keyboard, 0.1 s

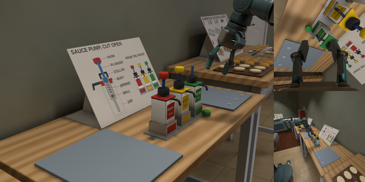R 274 224 996, -33 93 15, -95 -32 -5, 50. Base. Camera 425, 0 29 96, 100 1 0

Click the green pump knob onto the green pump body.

> d5 f14 w6 i4 q8
